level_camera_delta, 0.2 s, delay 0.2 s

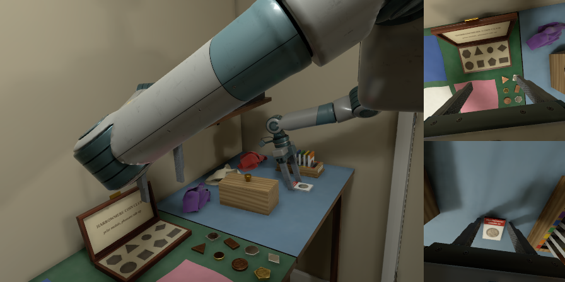R 302 572 1172, 25 95 -17, 57 0 82, 76. L -166 372 793, 0 100 0, 60 0 80, 128. Base. Camera 589, -2 30 95, 100 8 0

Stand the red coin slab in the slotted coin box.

R500501500500500500495 L500500500 B500500500
